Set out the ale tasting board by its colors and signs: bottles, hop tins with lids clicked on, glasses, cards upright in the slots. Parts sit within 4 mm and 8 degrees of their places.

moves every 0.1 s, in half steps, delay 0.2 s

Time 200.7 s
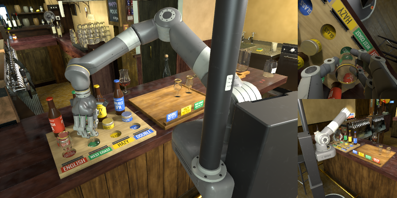C528 R429634427500600500485500401050t500462676i530516678m500536678r470518678e518528449

R497510501
R500516500
R500518500
R501516498
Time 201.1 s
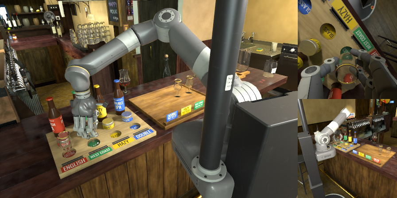C528 R429635427500600500485500401050t500462676i530516678m500536678r470518678e517528449

R503510499
hold
hold
hold
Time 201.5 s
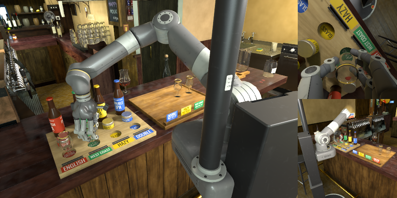C528 R429638427500600500485500401050t500462676i530516678m500536678r470518678e516530450

R500500500t500507499i500496499r500496499
Rt500502500i500499500m500499500r500499500
Rt500499500i500501500m500501500r500501500
R500498500501500498500t500498500i500502500m500502500r500502500
Rt500497500i500504500m500504500r500503500
R500500500t500496500i500505500m500505500r500504500
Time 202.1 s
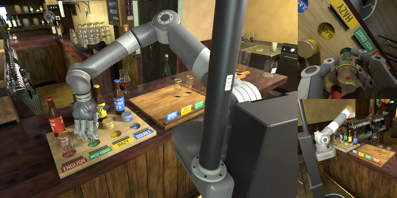C528 R429638427500600500485500401052t500461676i530517678m500536678r470519678e516530450

Rt500489500i500519500m500511500r500520500
Rt500492500i500521500m500508500r500522499
Rt500496500i500522500m500503500r500521499
Rt500501500i500512500m500498500r500510500
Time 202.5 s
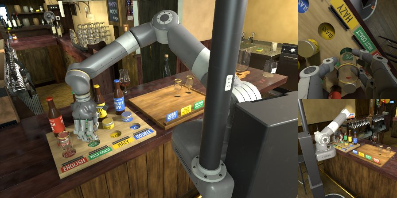C528 R429638427501600500485500401061t500457676i530524678m500542678r470525678e516530449

R500496500i500505500m500497500r500503500
R500478500
R502456501
R502430501
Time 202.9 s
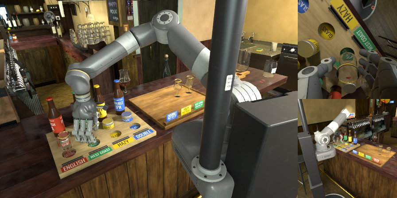C528 R429638427501600500485500401068t500453676i530544678m500545678r470544678e516530449

R508414506e529462488
R528428532500508500500e549464500
R554456561500518500500e566468511
R568480577500522500500e572474516
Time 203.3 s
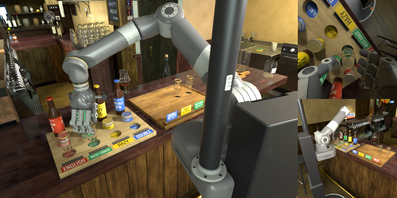C528 R429624427500600500485500401067t500454676i530544678m500544678r470544678e521523447

R574494580500524500500e572480516
R572498579498524499500e571484516
R572498579498524499500e566486511
R573498582501524498500e566488507
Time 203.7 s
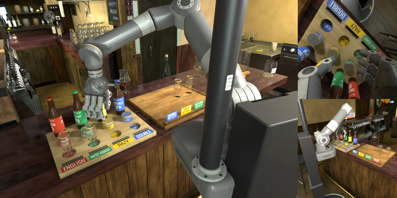C528 R443618443500600500470500405066t500454676i530544678m500544678r470544678e536517450

R573498582501524498500
R574498580501524498500
R574498580500524500500
R572498579500524500500
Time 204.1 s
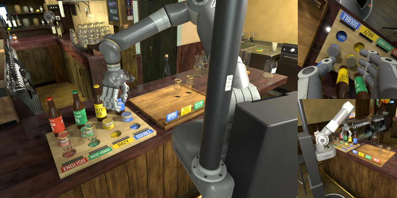C528 R459617461500600500453500412066t500454676i530544678m500544678r470544678e551514452

R571498581501524498500e550500503
R571498581501524498500
R573498582500524500500
R574498580500524500500
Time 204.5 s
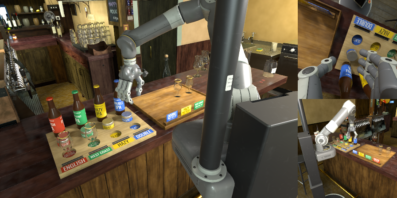C528 R475617479500600500437500422066t500454676i530544678m500544678r470544678e564513452

R574498580501522498500
R571498581501522498500e533510506
R571498581500524500500e534514508
R574498580500524500500e528514507
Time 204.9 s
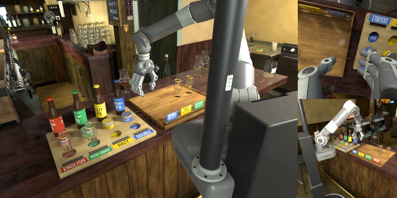C528 R492616497500600500424500435066t500454676i530544678m500544678r470544678e573513452

R574498580501524498500e522514509
R571498581501524498500e519518512
R569498580501524498500
R572498579503524499500
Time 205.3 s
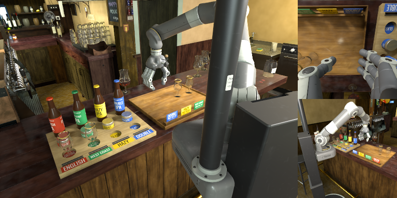C528 R508616515500600499413500450066t500454676i530544678m500544678r470544678e579517454

R574496580502524501500
R574498580500524500500
R571500581501524498500e505536525
R568498579503522499500
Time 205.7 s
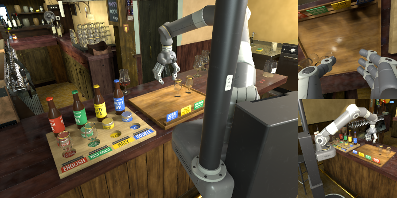C528 R524615533500600500406500467066t500454676i530544678m500544678r470544678e582521457

R563500570503520499500
R544506549501514498500
R526512529501508498500
R510508512
